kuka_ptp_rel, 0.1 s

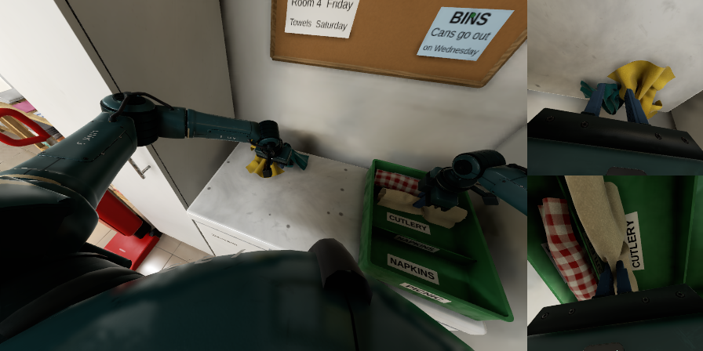R joints 63 49 -73 75 68 -74 -57, 560 -349 83, 17 -3 -98, -98 11 -18, 7. L joints 81 30 -104 85 -119 56 -120, 580 127 93, 42 -6 -91, 13 99 0, 35. Torso joints 506. Base. Camera 104 24 581, 62 20 -75, 31 -95 0

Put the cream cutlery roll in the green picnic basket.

R: PTP_REL {A1 0.07, A2 0.49, A3 -1.88, A4 0.80, A5 -0.32, A6 1.91, A7 1.20}
R: GRIP(5.7)
L: PTP_REL {A1 -0.09, A2 -0.01, A3 -0.03, A4 -0.04, A5 -0.09, A6 -0.09, A7 0.04}
SET_torso({t1 0.9})
